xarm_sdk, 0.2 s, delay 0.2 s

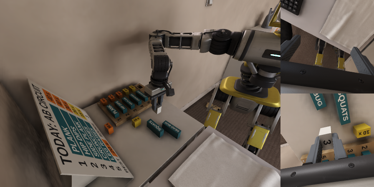R 366 -368 93, 0 1 -100, 93 -36 0, 23. L 472 133 308, 0 0 -100, 0 -100 0, 110. Base. Camera 801 -174 521, -67 -44 -60, -55 84 0
right.set_servo_cartesian([365.8, -368.3, 93.4, 179.9, -0.4, 68.8])
right.set_gripper_position(176)
left.set_servo_cartesian([471.7, 132.7, 307.7, 180.0, 0.0, 0.0])
left.set_gripper_position(850)
base.move(0.0, 0.0, 0.0)

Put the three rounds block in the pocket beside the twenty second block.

right.set_servo_cartesian([286.9, -462.2, 93.3, 180.0, -0.3, 70.7])
right.set_gripper_position(0)
left.set_servo_cartesian([471.7, 132.9, 307.7, 180.0, -0.1, 0.0])
